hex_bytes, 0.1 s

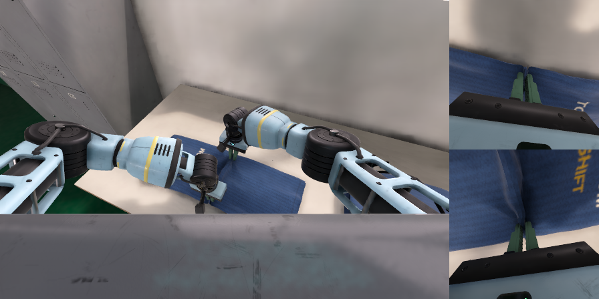R 37 615 441, -2 100 -4, -91 0 42, 8. L -50 615 256, 2 100 4, -92 0 40, 6. Base. Head 0 52. Camera 1432, 0 79 62, 100 0 0

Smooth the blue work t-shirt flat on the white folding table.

800800800800800800EDA800800800800800800EEF800800800800800
